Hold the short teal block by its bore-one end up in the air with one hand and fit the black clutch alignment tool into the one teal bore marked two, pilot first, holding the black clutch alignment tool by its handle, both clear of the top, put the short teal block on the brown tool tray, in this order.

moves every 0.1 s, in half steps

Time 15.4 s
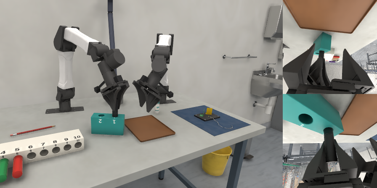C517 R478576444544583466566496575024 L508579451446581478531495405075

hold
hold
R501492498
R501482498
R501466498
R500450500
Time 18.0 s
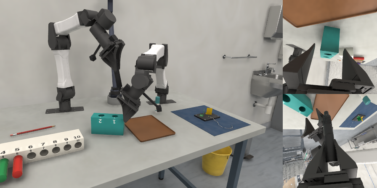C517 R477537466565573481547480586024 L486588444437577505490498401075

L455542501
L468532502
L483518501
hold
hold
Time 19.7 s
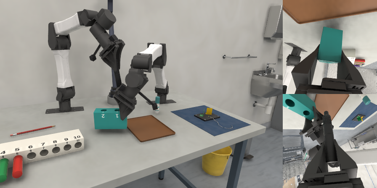C517 R477537466565573481547480586024 L485586447439580504494501400050

L520446549498484499500
L526452557499480497500
L525456559499478497500
R501496498497500498500 L524456561499480497500
L522454564501482498500
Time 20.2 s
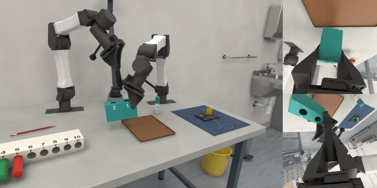C517 R477537468566574485546477586024 L494578460448585494512500401050

L519454567501482498500
L519458562501482498500
L518464552499482497500
L515470541498486499500
L508476526497490501500
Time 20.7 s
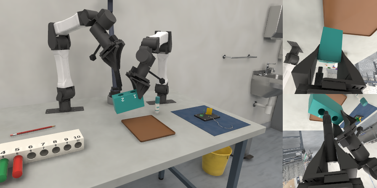C517 R477537467565574483547479586024 L501572474455589489526502403050

L501482514496494502500
L495486504
hold
hold
hold
R511502493496500495500
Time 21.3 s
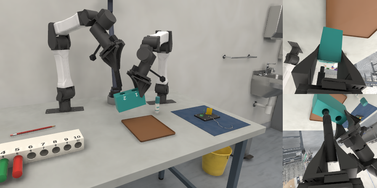C517 R477537467565574482547479586024 L502571476457589489528502404050

R518510492492500493500
R518518492
R515522495
R511518497
R508512498
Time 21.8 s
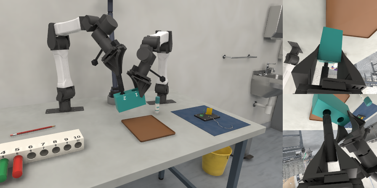C517 R479542466567572481546480586024 L502571476457589489528502404050

hold
hold
hold
R502498504498502496500
R503500506499502495500
R502500504
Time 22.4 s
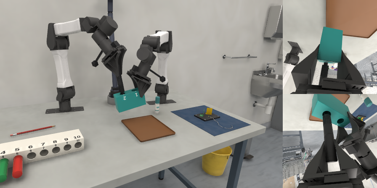C517 R479543467567572480547480586024 L502571476457589489528502404050

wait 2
R504496500
hold
R505498499
R506502497
R506508497
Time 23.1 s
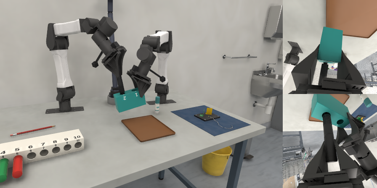C517 R480544468567571480546480586024 L502571476457589489528502404050

R508512498501500498500
R508514498
R509514501
hold
hold
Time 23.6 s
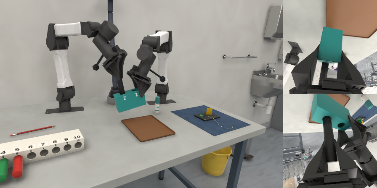C517 R481548468567572481546479586024 L502571476457589489528502404050

hold
R505504499
R507512500
R509524501
R510532503
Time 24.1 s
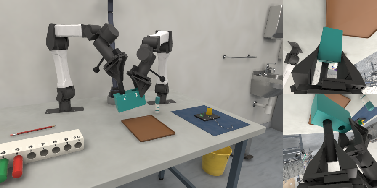C517 R481551468567572481546479586024 L502571476457589489528502404050

R511536502
R511534502
R506530501
R504520500
hold
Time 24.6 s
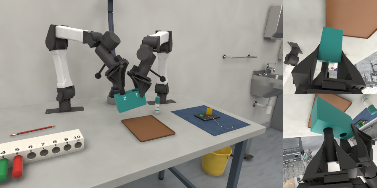C517 R483558469568571481546479586024 L502571476458590489528501404050

hold
L485490491
hold
R498502499500502500536
hold
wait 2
